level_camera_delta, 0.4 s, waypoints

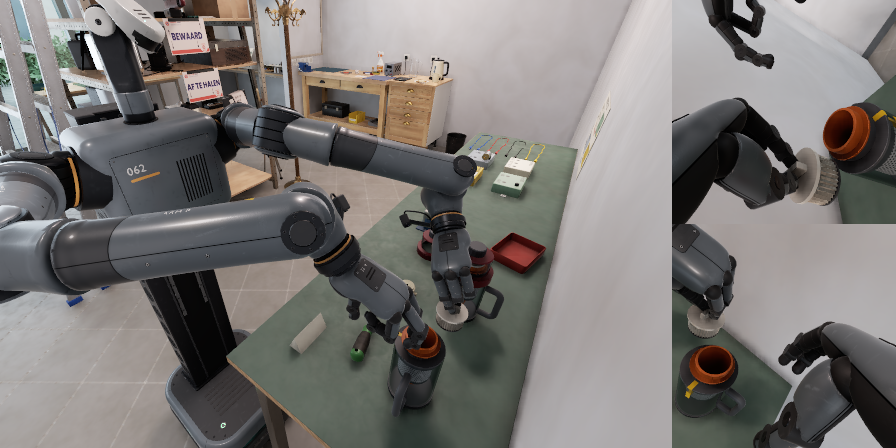R 70 392 307, 5 100 7, 88 -1 -47, 76, tips 17 1 124, 28 92 125, 6 93 124, -13 40 67. L 222 445 391, 31 88 -36, 37 23 90, 0, tips 16 -35 123, 24 -53 125, 6 -45 64, -14 -43 57. Camera 686, 0 56 83, 100 0 0

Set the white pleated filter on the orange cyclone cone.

R478497491505506498501t500500500i500500500m500500500r500500500 L461466474500533500500t503494498i500505498m500501502r500501501
